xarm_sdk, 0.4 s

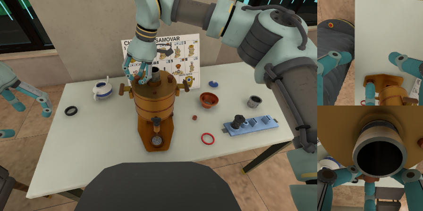R 535 69 254, 0 26 -97, -95 31 8, 23, tips 0 -19 146, 17 9 146, -17 9 146. L 314 309 309, 0 0 -100, 70 72 0, 68, tips 0 42 146, 36 -21 146, -36 -21 147. Base. Camera 105 1 571, 67 -1 -74, -2 -100 0
right.set_servo_cartesian([534.7, 69.4, 253.7, 175.3, 14.1, -109.3])
right.set_gripper_position(139)
right.move_thumb(0.0, -19.5, 146.3)
right.move_index(17.2, 9.3, 146.4)
right.move_middle(-17.5, 9.2, 146.5)
left.set_servo_cartesian([314.3, 308.8, 309.2, 179.9, 0.1, 135.7])
left.set_gripper_position(404)
left.move_thumb(0.0, 41.6, 146.0)
left.move_index(36.3, -21.1, 146.2)
left.move_middle(-36.2, -20.8, 146.5)
base.move(0.0, 0.0, 0.0)

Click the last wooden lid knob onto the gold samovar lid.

right.set_servo_cartesian([534.0, 69.7, 256.5, 175.3, 14.1, -109.3])
right.set_gripper_position(171)
right.move_thumb(0.0, -22.0, 146.4)
right.move_index(20.0, 10.7, 146.4)
right.move_middle(-19.6, 10.8, 146.5)
left.set_servo_cartesian([314.3, 308.8, 309.2, 179.9, 0.0, 135.7])
left.set_gripper_position(408)
left.move_thumb(0.0, 41.4, 146.0)
left.move_index(36.7, -21.2, 146.3)
left.move_middle(-36.8, -20.9, 146.6)
base.move(0.1, 0.2, 0.0)
